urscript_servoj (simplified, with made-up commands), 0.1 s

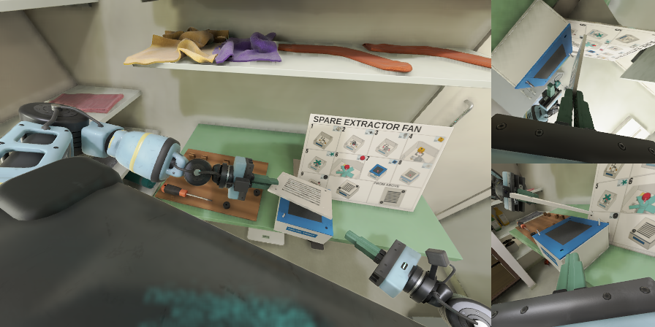R joints -2 29 1 125 -94 54 -56, 368 -167 956, 47 84 -26, 87 -49 0, 0. L joints 96 59 -114 129 -61 -10 -114, 394 72 1032, 38 -89 -24, 48 -3 88, 5. Torso joints 496. Base. Camera 114 32 1419, 61 27 -74, 41 -91 0
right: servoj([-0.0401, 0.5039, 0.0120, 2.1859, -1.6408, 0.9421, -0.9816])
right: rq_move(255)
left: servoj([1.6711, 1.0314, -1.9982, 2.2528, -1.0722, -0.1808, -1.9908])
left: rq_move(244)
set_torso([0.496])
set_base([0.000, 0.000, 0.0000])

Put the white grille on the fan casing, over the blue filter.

right: servoj([-0.0400, 0.5042, 0.0125, 2.1878, -1.6411, 0.9420, -0.9805])
left: servoj([1.6777, 0.9495, -2.1124, 2.2697, -1.0103, -0.4248, -2.2055])
left: rq_move(254)
set_base([0.000, 0.000, 0.0001])
